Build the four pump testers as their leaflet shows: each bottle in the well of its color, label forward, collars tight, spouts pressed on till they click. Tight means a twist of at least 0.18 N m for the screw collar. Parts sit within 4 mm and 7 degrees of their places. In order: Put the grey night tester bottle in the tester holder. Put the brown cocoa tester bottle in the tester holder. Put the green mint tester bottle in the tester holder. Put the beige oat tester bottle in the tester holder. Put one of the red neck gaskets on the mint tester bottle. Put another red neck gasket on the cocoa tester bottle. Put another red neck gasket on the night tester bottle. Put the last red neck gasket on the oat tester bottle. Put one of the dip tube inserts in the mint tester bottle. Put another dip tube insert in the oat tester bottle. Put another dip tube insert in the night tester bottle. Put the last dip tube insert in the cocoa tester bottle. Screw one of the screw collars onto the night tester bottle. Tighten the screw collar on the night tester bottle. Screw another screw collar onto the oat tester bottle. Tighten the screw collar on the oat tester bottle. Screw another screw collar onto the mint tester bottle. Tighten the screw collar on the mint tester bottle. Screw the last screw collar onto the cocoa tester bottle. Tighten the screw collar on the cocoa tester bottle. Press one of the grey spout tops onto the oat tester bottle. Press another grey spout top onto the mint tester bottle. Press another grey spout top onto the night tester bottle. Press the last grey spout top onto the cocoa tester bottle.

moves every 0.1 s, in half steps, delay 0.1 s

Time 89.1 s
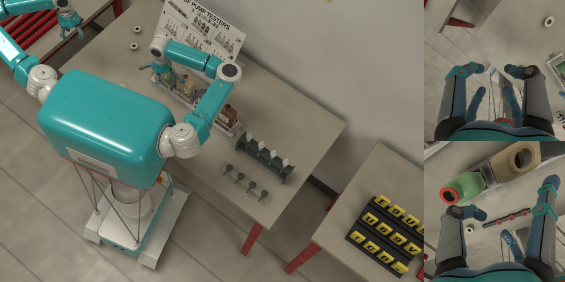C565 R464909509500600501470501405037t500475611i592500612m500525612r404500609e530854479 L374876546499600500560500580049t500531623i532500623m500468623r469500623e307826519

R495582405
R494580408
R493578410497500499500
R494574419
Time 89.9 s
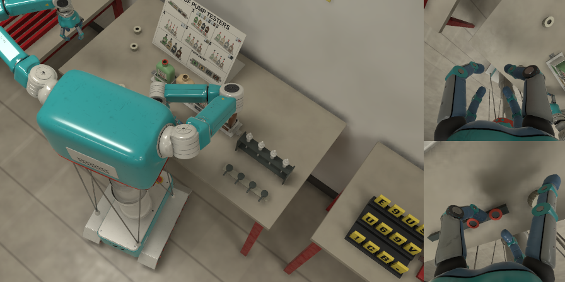C565 R462937480500600500470500405037t500475611i592500612m500525612r404500609e533874471 L374876546499600500560500580049t500531623i532500623m500468623r469500623e307826519

hold
R500498500
hold
hold
R500498500
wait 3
R500514500500502500500
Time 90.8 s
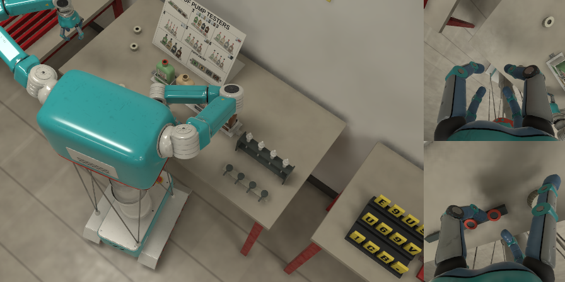C565 R462937480500600500470500405037t500475611i592500612m500525612r404500609e533874471 L374876546499600500560500580049t500531623i532500623m500468623r469500623e307826519

R500530500
R497532499
R499524498503500501500
R499512498
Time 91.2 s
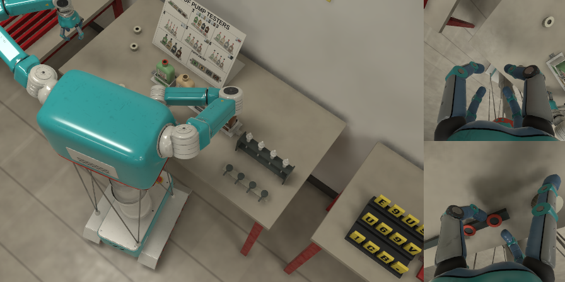C565 R462943480500600500469500405037t500475611i592500612m500525612r404500609e533877470 L374876546499600500560500580049t500531623i532500623m500468623r469500623e307826519

R500502500500500500500
hold
hold
Rt500504500m500495500
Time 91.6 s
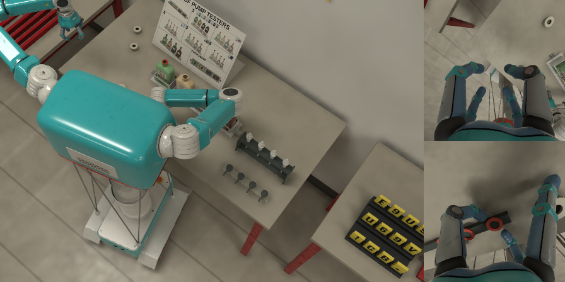C565 R462944480500600500469500405037t500475611i592500612m500525612r404500609e533878469 L374876546499600500560500580049t500531623i532500623m500468623r469500623e307826519

Rt500505500
R499498498m500494500
Rt500504500m500494500
Rt500503500m500494500
